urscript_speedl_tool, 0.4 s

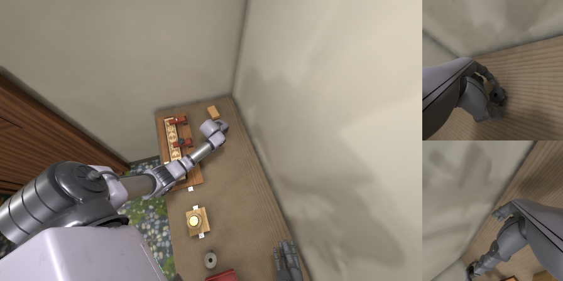R 260 650 -68, -5 8 100, 47 88 -5, 96, tips 15 -12 123, 26 105 124, 5 106 125, -16 106 122, -40 102 103. L 63 841 468, -1 100 0, -59 0 -81, 33, tips 15 -14 124, 24 -80 126, 5 -43 74, -11 -40 66, -27 -37 59. Base. Head 50 63. Camera 1651, 0 89 45, 100 0 0

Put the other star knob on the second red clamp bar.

speedl(in_tool([0.000, 0.000, 0.000, 0.00, 0.00, 0.00]), a=5) # right
rq_move(0) # right
set_thumb([0.000, 0.000, 0.000]) # right
set_index([0.000, 0.000, 0.000]) # right
set_middle([0.000, 0.000, 0.000]) # right
set_ring([0.000, 0.000, 0.000]) # right
set_little([0.000, 0.000, 0.000]) # right
speedl(in_tool([-0.001, 0.000, 0.005, 0.00, 0.01, 0.00]), a=5) # left
rq_move(246) # left
set_thumb([0.000, -0.025, 0.000]) # left
set_index([-0.004, 0.035, 0.000]) # left
set_middle([0.000, 0.000, 0.000]) # left
set_ring([0.000, 0.000, 0.000]) # left
set_little([0.000, 0.000, 0.000]) # left
set_base([0.000, 0.000, 0.000])
set_head([0.00, 0.00])
